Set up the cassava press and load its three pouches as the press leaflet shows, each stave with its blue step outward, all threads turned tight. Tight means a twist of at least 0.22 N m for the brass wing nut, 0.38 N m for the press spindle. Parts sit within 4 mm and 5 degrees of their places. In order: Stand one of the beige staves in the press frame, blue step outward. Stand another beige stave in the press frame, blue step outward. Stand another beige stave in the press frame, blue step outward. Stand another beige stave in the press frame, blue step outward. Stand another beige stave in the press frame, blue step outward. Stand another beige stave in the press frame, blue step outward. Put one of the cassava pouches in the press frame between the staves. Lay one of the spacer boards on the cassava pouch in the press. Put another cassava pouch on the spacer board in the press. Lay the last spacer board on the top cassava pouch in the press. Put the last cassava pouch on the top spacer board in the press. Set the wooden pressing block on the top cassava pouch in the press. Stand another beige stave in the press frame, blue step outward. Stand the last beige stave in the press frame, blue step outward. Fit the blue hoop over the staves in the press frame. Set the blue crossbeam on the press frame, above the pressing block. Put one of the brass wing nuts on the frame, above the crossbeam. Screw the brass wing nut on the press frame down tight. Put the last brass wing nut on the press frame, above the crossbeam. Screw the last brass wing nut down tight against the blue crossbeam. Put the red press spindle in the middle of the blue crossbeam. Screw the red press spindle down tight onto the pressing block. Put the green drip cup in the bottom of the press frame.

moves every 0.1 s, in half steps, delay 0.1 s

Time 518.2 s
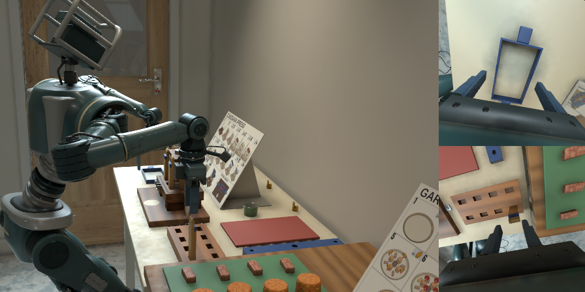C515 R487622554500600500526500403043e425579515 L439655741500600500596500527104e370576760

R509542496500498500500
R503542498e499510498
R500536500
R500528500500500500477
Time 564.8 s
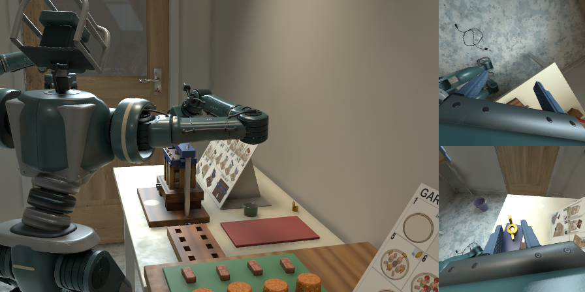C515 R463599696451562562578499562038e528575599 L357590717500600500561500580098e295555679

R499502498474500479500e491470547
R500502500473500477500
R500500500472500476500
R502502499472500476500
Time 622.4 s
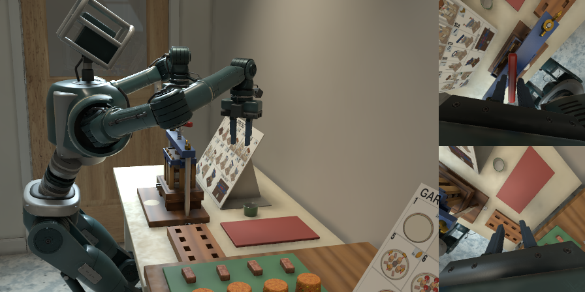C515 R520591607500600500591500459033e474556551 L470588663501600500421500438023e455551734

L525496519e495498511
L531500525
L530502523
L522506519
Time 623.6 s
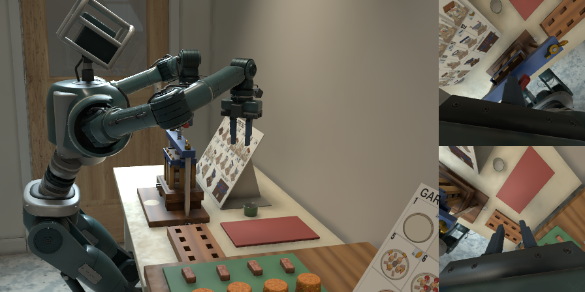C515 R520591607500600500591500459033e474556551 L476590656500600500436500423000e457551727

L434500498500472500500e488480515
L438502522498472501500e483482535
L451502545498472501500
L472502559500472500500
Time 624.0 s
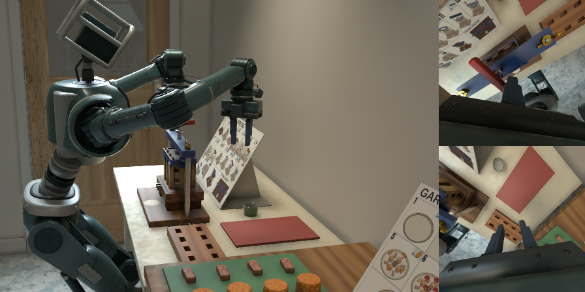C515 R520591607500600500591500459033e474556551 L464591657500600500453500412000e453548733

L498502566500472500500
L520502563501472502500
L543502551501472502500
L560502532501472502500
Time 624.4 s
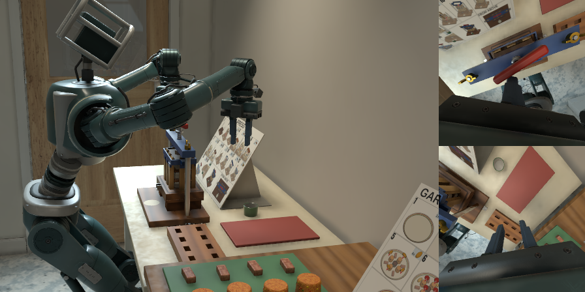C515 R520591607500600500591500459033e474556550 L463591668500600500469500405000e450548742

L568502505500472500500
L564502481500472500500
L551502457502470499500e516486448
L531502441502470499500
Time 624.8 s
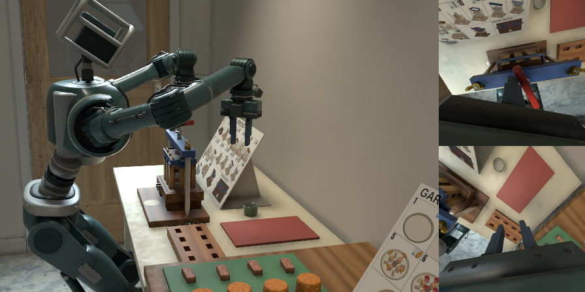C515 R520591607500600500591500459033e474556551 L477591669499600500491500400000e452549737

L505500435501472497500
L483500435499472498500
L458502448499472498500
L442502467497472499500
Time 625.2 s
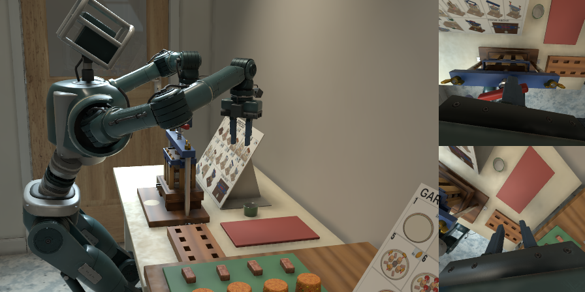C515 R520591607500600500591500459033e474556551 L478592658500600501510501401000e454546729

L435502493497474499500
L433500515498474501500
L446500541500472500500e475482545
L466502557500472500500e471486558
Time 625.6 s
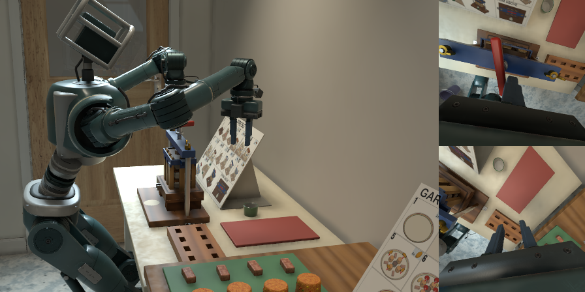C515 R520591607500600500591500459033e474556551 L466592656500600500529500404000e452543730

L491502566501472502500
L515502567501472502500
L541502554501472502500
L558502536501470502500
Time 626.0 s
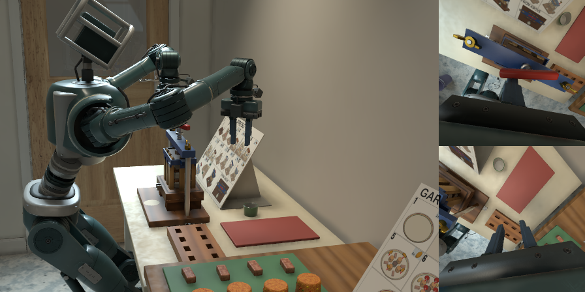C515 R520591607500600500591500459033e474556551 L464593669500600499550499414000e446543743

L567502511501470502500
L564502491502474499500
L542502487501484497500
hold
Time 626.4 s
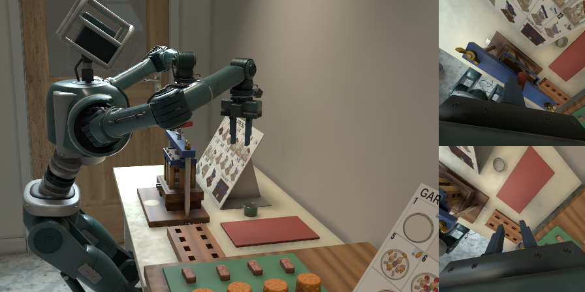C515 R520591607500600500591500459033e474556551 L475593671499600500565501424000e448544741

hold
L502500499500500500500
hold
hold
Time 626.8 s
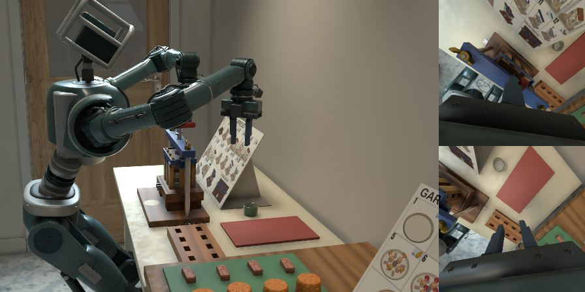C515 R520591607500600500591500459033e474556551 L477593670500600500567500426000e449544740

L511500473500488500500
L521500448500478500500
L510502431499472498500e512482439
L487502434499472498500
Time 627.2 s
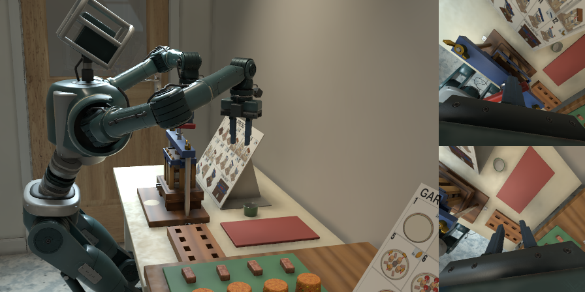C515 R520591607500600500591500459033e474556551 L479593664499600500574501433000e451542732

L463502448499472498500
L446500462500472500500
L433500487500472500500
L433502511498472501500
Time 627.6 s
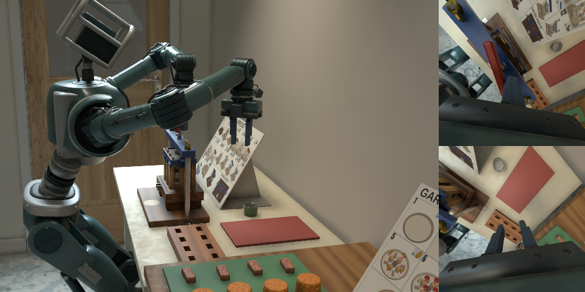C515 R520591607500600500591500459033e474556551 L471593654500600500587500450000e449538727

L445502537498472501500
L462500554500472500500
L486502565501472502500
L511502567501472502500e473500554
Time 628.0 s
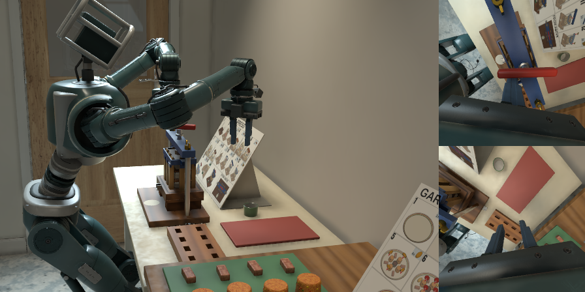C515 R520591607500600500591500459033e474556551 L462594662501600500595499468000e444536737

L536502558501470502500e482502538
L554502541500470500500e493504519
L565502514500472500500
L567502492500472500500
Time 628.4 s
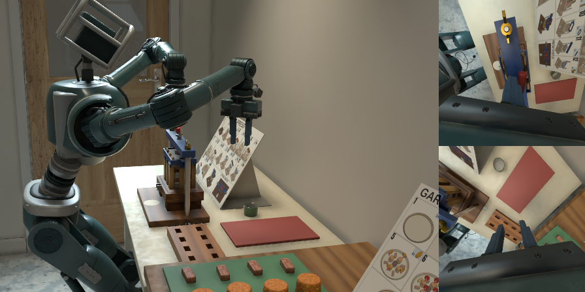C515 R519591607500600500591500459033e474556551 L469594672500600499599500489000e442536742

L556502465500472500500
L539502447502472499500
L516502437502472499500
L492502433499472498500
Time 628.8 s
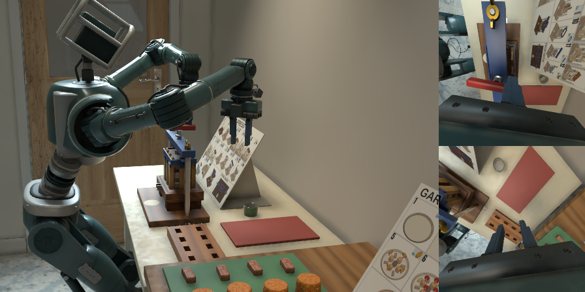C515 R520591607500600500591500459033e474556551 L479595664500600500600500509000e447536731

L467502443499472498500
L448500458499472498500e485472474
L436500483500472500500e476470497
L431502505498472501500e471472517
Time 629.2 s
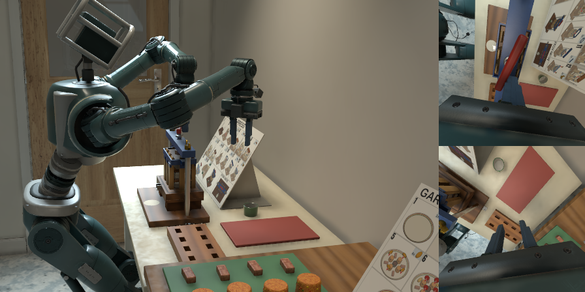C515 R520591607500600500591500459033e474556551 L472595654501600500596499530000e445531725

L442502532498472501500
L458502552500472500500
L480500564501472502500
L504500567501472502500
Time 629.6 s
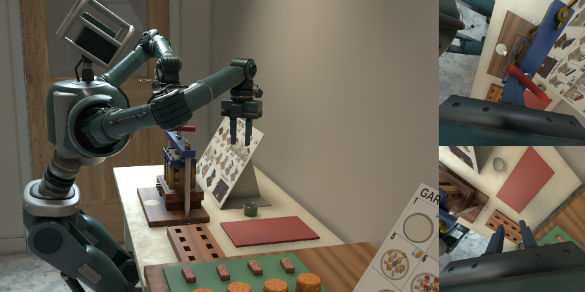C515 R520591607500600500591500459033e474556551 L462595661501600500588500548000e439528734

L533502560500472500500
L552504545500472500500
L564502520501472502500
L567502496500472500500
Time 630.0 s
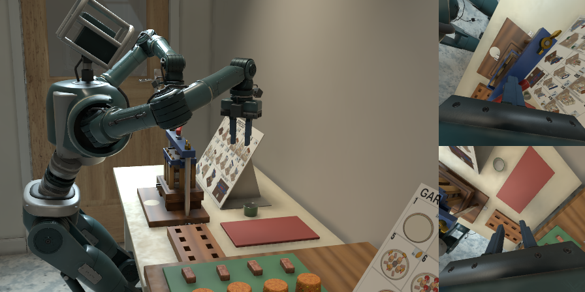C515 R519591607500600500591500459033e474556551 L468596672500600500576500565000e438530739

L559502470502472499500e523498451
L544502451502472499500e521494438
L521502438499472498500
L496502433499472498500
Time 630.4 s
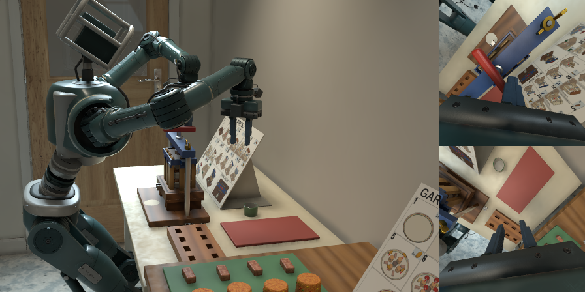C515 R520591607500600500591500459033e474556551 L478596667499600500563500578000e442530731

L472500440499472498500
L452500450499472498500
L437500477500472500500
L432502502500472500500
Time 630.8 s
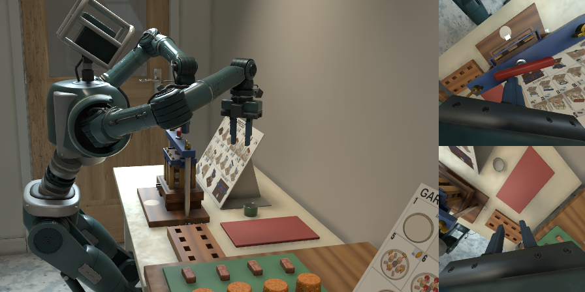C515 R520591607500600500591500459033e475556551 L474596655500600500546500589000e442527721

L440502528498472501500
L454502543498474501500
L473500535500484500500
hold
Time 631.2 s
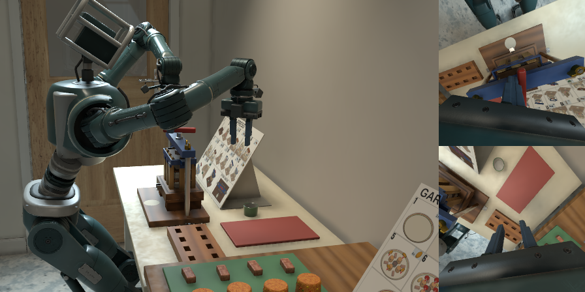C515 R520591607500600500591500459033e474556551 L463597659500600500527500596000e435522726

L498500501501500502500
Le498496497
hold
hold
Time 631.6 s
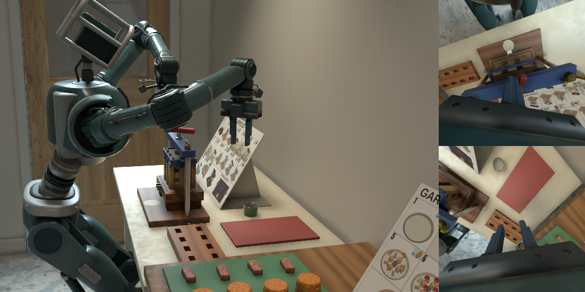C515 R520591607500600500591500459033e474556551 L461597661500600500525500597000e433520727

L500482500
L504466502500500500530
L518472505
L535488510
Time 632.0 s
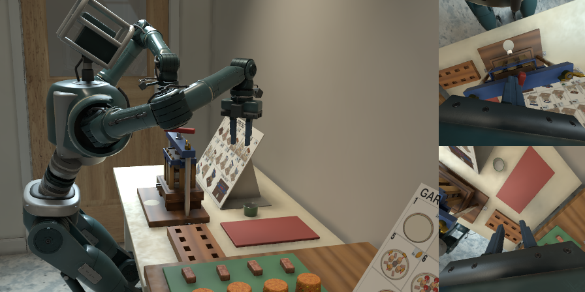C515 R520591607500600500591500459033e474556551 L462593661500600500525500597006e432520728

L544498512
L541502511500500500514
L526502507
L509502503
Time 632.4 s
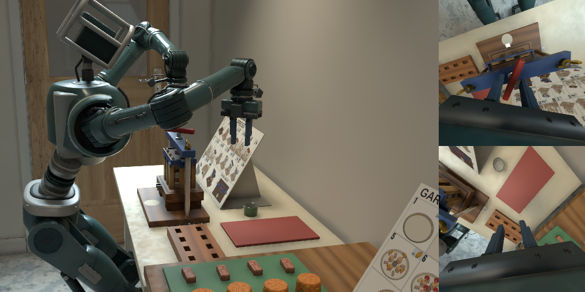C515 R520591607500600500591500459033e474556551 L470592663500600500525501597034e435522728

L500510500
L499520498
L500526500
L500522500
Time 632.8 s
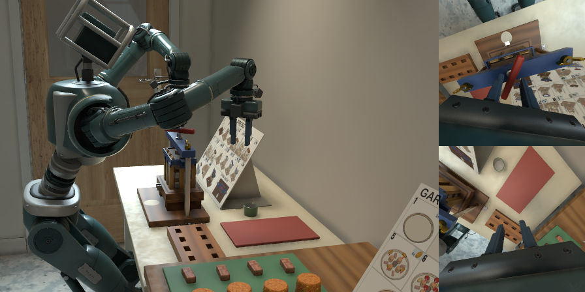C515 R520591607500600500591500459033e474556551 L470595663500600500525500597034e436523728

hold
hold
L500500500
L500500500500500500475
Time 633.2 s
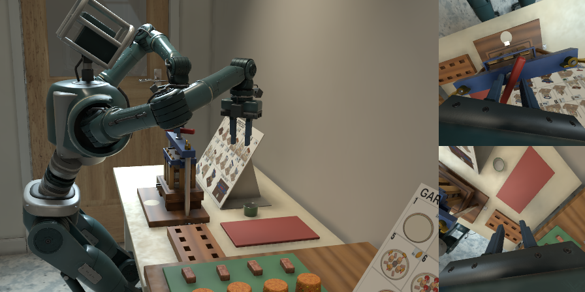C515 R520591607500600500591500459033e474556551 L470597663500600500525500597034e437524728

hold
hold
hold
hold
